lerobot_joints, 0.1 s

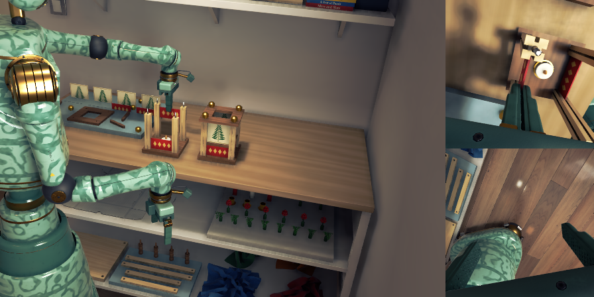R joints 6 -2 11 99 136 122 126, 370 -297 722, 0 0 -100, 0 -100 0, 110. L joints 80 24 -77 69 109 -109 39, 576 165 932, 0 -1 -100, -63 -78 0, 1. Torso joints 348. Base. Camera -17 -1366 1625, 43 77 -47, 89 -46 6
{"right_j1.pos": 6.1, "right_j2.pos": -1.6, "right_j3.pos": 11.5, "right_j4.pos": 99.3, "right_j5.pos": 136.2, "right_j6.pos": 122.4, "right_j7.pos": 126.0, "right_grip.pos": 100, "left_j1.pos": 79.7, "left_j2.pos": 24.0, "left_j3.pos": -77.0, "left_j4.pos": 68.9, "left_j5.pos": 108.9, "left_j6.pos": -109.1, "left_j7.pos": 39.3, "left_grip.pos": 1, "t1.pos": 347.8, "forward.pos": 0.0, "left.pos": 0.0, "turn_left.pos": 0.0}

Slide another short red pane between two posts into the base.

{"right_j1.pos": 6.1, "right_j2.pos": -1.6, "right_j3.pos": 11.5, "right_j4.pos": 99.4, "right_j5.pos": 136.2, "right_j6.pos": 122.4, "right_j7.pos": 126.0, "right_grip.pos": 100, "left_j1.pos": 75.9, "left_j2.pos": 22.7, "left_j3.pos": -76.8, "left_j4.pos": 65.8, "left_j5.pos": 103.7, "left_j6.pos": -104.3, "left_j7.pos": 35.4, "left_grip.pos": 0, "t1.pos": 347.8, "forward.pos": 0.0, "left.pos": 0.0, "turn_left.pos": 0.0}
